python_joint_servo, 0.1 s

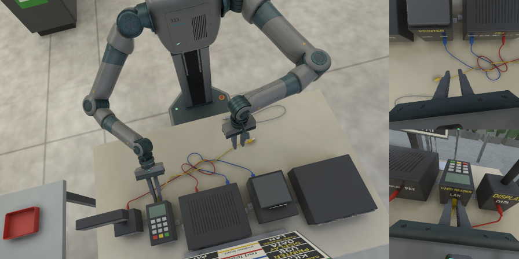R joints 32 46 -47 101 12 -53 54, 743 -337 899, 81 -1 -58, 0 -100 0, 14. L joints 80 28 -85 106 70 -90 84, 617 83 1006, 20 -1 -98, 12 -99 3, 26. Torso joints 803. Base. Camera 952 -88 2010, -42 0 -91, 22 97 -10
right.servo_j([0.556, 0.804, -0.828, 1.769, 0.202, -0.918, 0.948])
right.gripper.move(0.014)
left.servo_j([1.389, 0.480, -1.480, 1.845, 1.225, -1.565, 1.473])
left.gripper.move(0.026)
torso.move(0.803)
base.move(0.000, 0.000, 0.000)

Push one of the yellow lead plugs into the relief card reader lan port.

right.servo_j([0.550, 0.804, -0.824, 1.773, 0.192, -0.915, 0.952])
right.gripper.move(0.030)
left.servo_j([1.387, 0.527, -1.504, 1.864, 1.267, -1.524, 1.150])
base.move(0.000, 0.000, 0.001)
